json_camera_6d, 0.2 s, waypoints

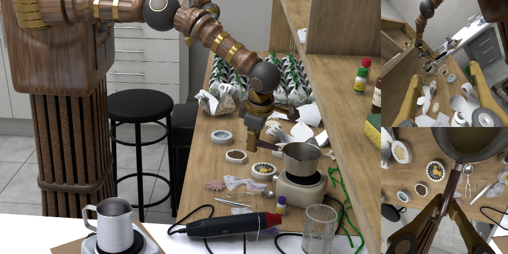R 158 43 1239, -4 74 67, -39 61 -69, 6. L 44 -305 1645, -14 57 -81, -91 25 34, 100. Camera 704, 1 -90 -44
{"right": {"position": [0.158, 0.043, 1.239], "rotation": [0.920, 0.293, -0.261, -0.390, 0.607, -0.693], "gripper": 0.006}, "left": {"position": [0.044, -0.305, 1.645], "rotation": [-0.398, -0.781, -0.481, -0.907, 0.254, 0.337], "gripper": 0.100}}

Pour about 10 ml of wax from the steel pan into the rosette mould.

{"right": {"position": [0.159, 0.042, 1.240], "rotation": [0.924, 0.284, -0.257, -0.381, 0.608, -0.697], "gripper": 0.000}, "left": {"position": [0.044, -0.305, 1.645], "rotation": [-0.398, -0.780, -0.483, -0.907, 0.255, 0.337], "gripper": 0.100}}
